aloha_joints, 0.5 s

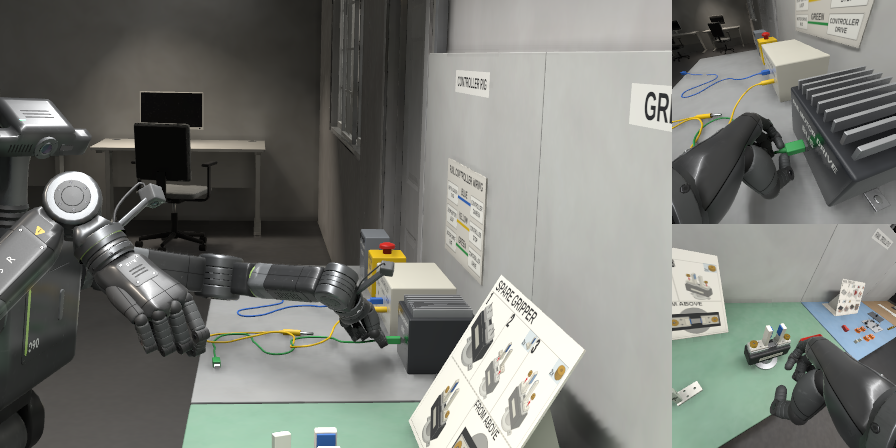R joints 90 71 -41 117 72 -104 73, 448 -358 1124, 20 23 -95, 84 -54 5, 14, tips 17 26 106, 17 68 108, 6 43 75, -10 40 66, -21 39 60. L joints 74 49 -64 83 25 -103 136, 608 465 899, 49 17 -85, 26 -97 -5, 0, tips 18 -38 105, 18 -61 106, 7 -44 67, -10 -41 60, -22 -40 54. Torso joints 224. Base. Camera 808 -1420 1484, -16 97 -17, 99 16 2
[1.293, 0.859, -1.123, 1.447, 0.440, -1.793, 2.369, 0.00, 0.018, -0.038, 0.105, 0.018, -0.061, 0.106, 0.007, -0.044, 0.067, -0.010, -0.041, 0.060, -0.022, -0.040, 0.054, 1.572, 1.247, -0.707, 2.047, 1.259, -1.810, 1.268, 0.15, 0.017, 0.026, 0.106, 0.017, 0.068, 0.108, 0.006, 0.043, 0.075, -0.010, 0.040, 0.066, -0.021, 0.039, 0.060, 0.224, 0.000, 0.000, 0.000]

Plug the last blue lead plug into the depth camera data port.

[1.287, 0.868, -1.120, 1.465, 0.442, -1.798, 2.372, 0.14, 0.017, -0.027, 0.107, 0.017, -0.067, 0.108, 0.006, -0.043, 0.074, -0.010, -0.040, 0.066, -0.021, -0.039, 0.059, 1.572, 1.248, -0.707, 2.047, 1.259, -1.810, 1.268, 0.15, 0.017, 0.026, 0.106, 0.017, 0.068, 0.107, 0.006, 0.043, 0.075, -0.010, 0.040, 0.066, -0.021, 0.040, 0.059, 0.224, 0.000, 0.000, 0.000]
